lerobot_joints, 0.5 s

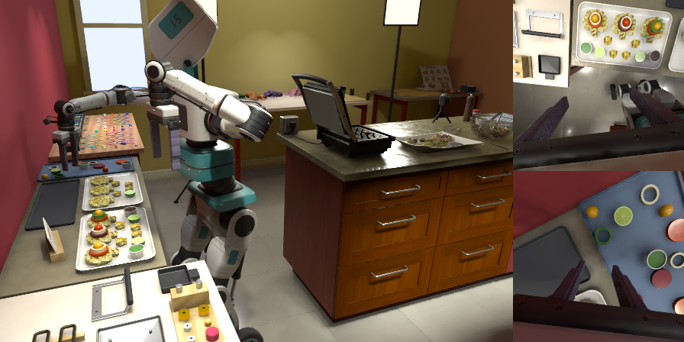R joints 94 67 -96 93 -92 87 -106, 478 -421 69, 4 -5 -100, -75 -66 0, 57. L joints 127 72 -91 115 -63 115 -131, 330 340 277, 0 0 -100, 0 -100 0, 128. Torso joints 366. Base. Camera 749 1414 648, -54 -77 -34, -82 57 0
{"right_j1.pos": 93.9, "right_j2.pos": 67.2, "right_j3.pos": -95.7, "right_j4.pos": 93.0, "right_j5.pos": -92.4, "right_j6.pos": 86.9, "right_j7.pos": -105.8, "right_grip.pos": 44, "left_j1.pos": 127.0, "left_j2.pos": 72.1, "left_j3.pos": -90.9, "left_j4.pos": 115.2, "left_j5.pos": -63.3, "left_j6.pos": 115.3, "left_j7.pos": -130.9, "left_grip.pos": 100, "t1.pos": 366.0, "forward.pos": 0.0, "left.pos": 0.0, "turn_left.pos": 0.0}

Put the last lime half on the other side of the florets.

{"right_j1.pos": 91.6, "right_j2.pos": 64.2, "right_j3.pos": -94.3, "right_j4.pos": 70.0, "right_j5.pos": -92.8, "right_j6.pos": 84.2, "right_j7.pos": -127.2, "right_grip.pos": 44, "left_j1.pos": 127.1, "left_j2.pos": 72.1, "left_j3.pos": -90.9, "left_j4.pos": 115.1, "left_j5.pos": -63.3, "left_j6.pos": 115.4, "left_j7.pos": -130.9, "left_grip.pos": 100, "t1.pos": 365.9, "forward.pos": -0.1, "left.pos": 0.0, "turn_left.pos": 0.0}
